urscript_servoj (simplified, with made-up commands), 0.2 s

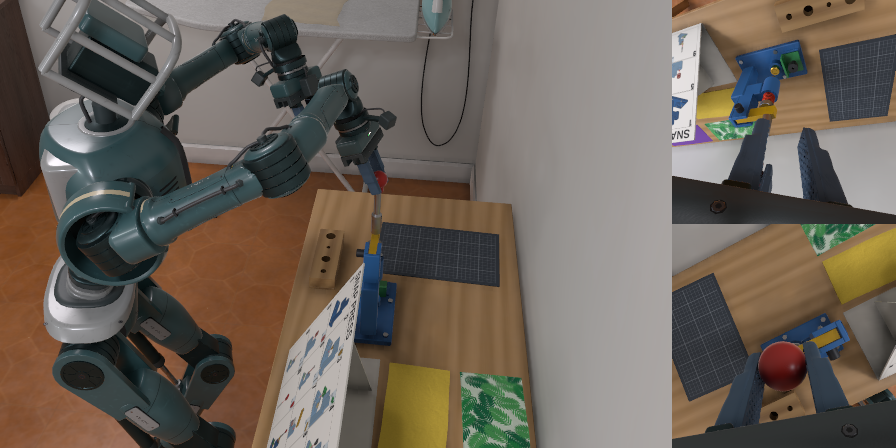R joints 118 7 -105 80 -85 90 -83, 531 -22 341, 36 -22 -90, -48 -88 2, 33. L joints 99 45 -65 116 -82 93 -150, 417 113 390, 30 -29 -91, 70 72 0, 26. Torso joints 388. Base. Camera 297 -1214 1173, 10 79 -61, 99 -12 1
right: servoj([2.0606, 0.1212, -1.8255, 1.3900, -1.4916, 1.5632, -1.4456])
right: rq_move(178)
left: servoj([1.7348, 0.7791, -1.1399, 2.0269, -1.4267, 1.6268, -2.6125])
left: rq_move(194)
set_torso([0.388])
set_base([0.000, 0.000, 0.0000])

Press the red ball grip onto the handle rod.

right: servoj([2.0626, 0.1202, -1.8257, 1.4022, -1.4952, 1.5628, -1.4478])
right: rq_move(255)
left: servoj([1.7339, 0.7792, -1.1406, 2.0279, -1.4277, 1.6260, -2.6118])
set_base([0.000, 0.000, -0.0001])
